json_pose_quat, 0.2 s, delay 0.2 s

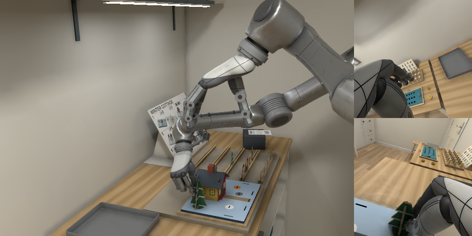R 688 -114 881, -34 11 -93, 38 92 -3, 0, tips 17 40 135, 18 55 135, 7 47 72, -11 45 64. L 589 252 1248, 0 0 -100, -100 0 0, 104, tips 9 10 133, 25 -112 135, 6 -113 135, -11 -113 131. Base. Camera 574 996 1465, 14 -95 -27, -99 -13 -3
{"right": {"position": [0.688, -0.114, 0.881], "rotation": [0.181, -0.194, -0.964, -0.020], "gripper": 0.000, "thumb": [0.017, 0.040, 0.135], "index": [0.018, 0.055, 0.135], "middle": [0.007, 0.047, 0.072], "ring": [-0.011, 0.045, 0.064]}, "left": {"position": [0.589, 0.252, 1.248], "rotation": [0.001, 0.707, -0.707, 0.000], "gripper": 0.104, "thumb": [0.009, 0.010, 0.133], "index": [0.025, -0.112, 0.135], "middle": [0.006, -0.113, 0.135], "ring": [-0.011, -0.113, 0.131]}, "base": [0.000, 0.000, 0.000]}

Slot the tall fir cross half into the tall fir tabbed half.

{"right": {"position": [0.689, -0.114, 0.877], "rotation": [0.180, -0.194, -0.964, -0.019], "thumb": [0.018, 0.044, 0.133], "index": [0.018, 0.053, 0.134], "ring": [-0.011, 0.045, 0.063]}}
